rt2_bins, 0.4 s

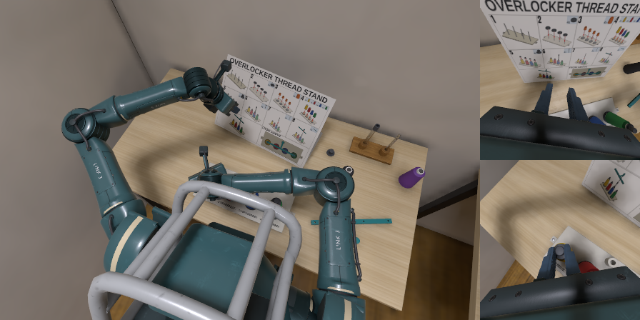R 325 233 150, 37 43 -83, 77 -64 1, 17. L 528 220 271, 43 -19 -88, -41 -91 0, 29. Base. Camera 70 -53 963, 38 22 -90, 41 -91 -5

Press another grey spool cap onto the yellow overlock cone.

0 127 127 129 128 129 130 188 128 128 128 128 128 128 188 128 128 128
